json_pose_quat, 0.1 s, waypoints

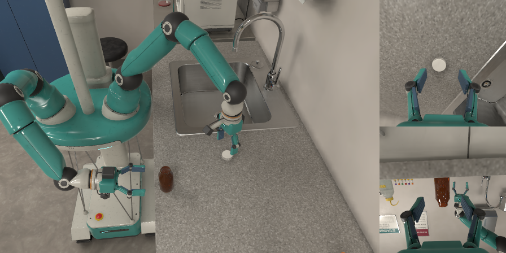R 499 248 959, -1 98 -18, -100 -1 0, 80. L 381 545 970, 0 0 -100, -91 -41 0, 70. Camera 1047 334 1741, -70 8 -71, 11 99 1
{"right": {"position": [0.499, 0.248, 0.959], "rotation": [0.449, -0.547, 0.542, 0.454], "gripper": 0.080}, "left": {"position": [0.381, 0.545, 0.970], "rotation": [0.000, 0.840, -0.543, -0.001], "gripper": 0.070}}

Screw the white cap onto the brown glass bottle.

{"right": {"position": [0.500, 0.247, 0.960], "rotation": [0.453, -0.544, 0.541, 0.454]}, "left": {"position": [0.382, 0.545, 0.971], "rotation": [-0.001, 0.840, -0.542, -0.002]}}
